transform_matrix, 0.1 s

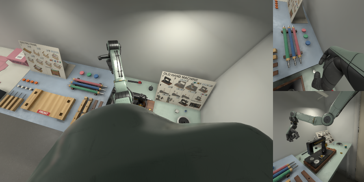R 682 -38 256, -40 10 -91, 92 9 -39, 17, tips 22 31 129, 23 82 131, 8 52 90, -13 48 80. Base. Camera 89 -23 982, 43 -17 -88, -36 -93 0
matrix: -0.040 0.916 -0.399 0.682 0.991 0.088 0.101 -0.038 0.128 -0.391 -0.912 0.256; gripper: 0.017; thumb: 0.022 0.031 0.129; index: 0.023 0.082 0.131; middle: 0.008 0.052 0.090; ring: -0.013 0.048 0.080
base: 0.000 0.000 0.000

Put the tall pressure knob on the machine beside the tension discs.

matrix: 0.029 0.921 -0.388 0.682 0.996 0.008 0.093 -0.041 0.089 -0.389 -0.917 0.247; gripper: 0.014; thumb: 0.022 0.034 0.128; index: 0.023 0.079 0.130; middle: 0.008 0.052 0.089; ring: -0.013 0.048 0.079
